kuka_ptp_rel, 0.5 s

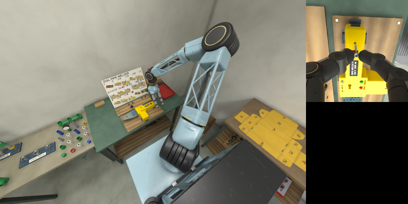R joints 62 47 57 119 -57 50 -152, 581 -175 119, -4 -1 -100, -100 -4 4, 6, tips 0 -17 176, 30 116 164, 0 13 178, -30 117 164. Torso joints 539. Base. Camera 6 164 875, 55 -32 -77, -51 -86 0

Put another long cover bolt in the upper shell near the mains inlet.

PTP_REL {A1 -1.00, A2 0.11, A3 -1.01, A4 0.14, A5 -1.27, A6 -0.66, A7 1.26}
GRIP(2.3)
